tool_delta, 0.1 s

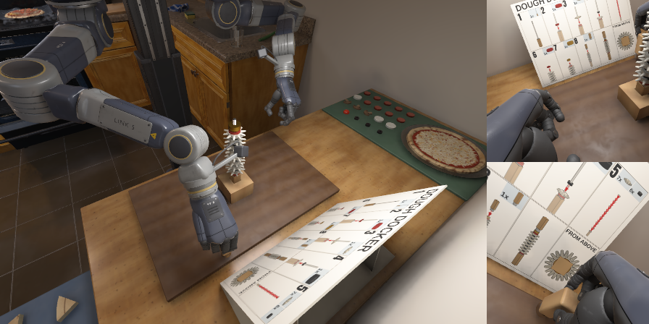R -34 481 213, 0 100 0, 47 0 -88, 10, tips 15 29 124, 15 64 125, 7 44 72, -10 40 64, -21 39 57. L 111 426 595, -34 91 -22, -54 0 84, 30, tips 16 -16 107, 16 -78 108, 6 -44 74, -10 -40 66, -22 -39 59. Base. Camera 584, 1 72 69, 100 -2 0

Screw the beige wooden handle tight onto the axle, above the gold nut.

R500500485500500500490t502516495i503484495m500500497r500500497l501501498 L500500500t500500500i500500500m500500499r500500499l500500500 B500500500
